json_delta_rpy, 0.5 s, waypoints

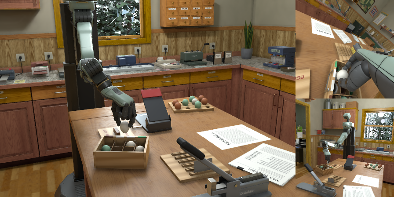R 811 39 140, 1 1 -100, 69 72 2, 18, tips 20 31 148, 20 82 150, 8 54 75, -14 52 67. Base. Camera 1932 -252 574, -91 32 -27, 34 94 -2

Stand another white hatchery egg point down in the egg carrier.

{"arm": {"position": {"x": 3.3, "y": -28.1, "z": -7.9}, "rotation": {"roll": -0.1, "pitch": 0.0, "yaw": 0.8}, "grip": 0.02, "thumb": {"thumb_x": 1.7, "thumb_y": 17.7, "thumb_z": -4.4}, "index": {"index_x": 2.8, "index_y": -18.9, "index_z": -4.9}, "middle": {"middle_x": 0.0, "middle_y": -0.4, "middle_z": 0.7}, "ring": {"ring_x": 0.0, "ring_y": 0.0, "ring_z": -0.1}}}
